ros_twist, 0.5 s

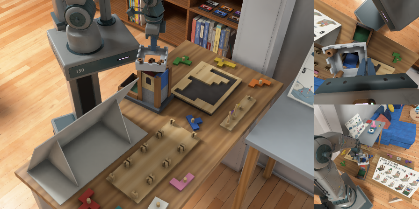R 333 203 233, 0 1 -100, -83 55 0, 5. Base. Camera 1383 -311 1079, -63 32 -71, 44 90 1

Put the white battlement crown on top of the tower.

twist: {linear: {x: 0.013, y: -0.056, z: -0.004}, angular: {x: 0.01, y: -0.01, z: 1.11}}
gripper: {position: 0.000}
cmd_vel: {linear: {x: 0.000, y: 0.000}, angular: {z: 0.000}}
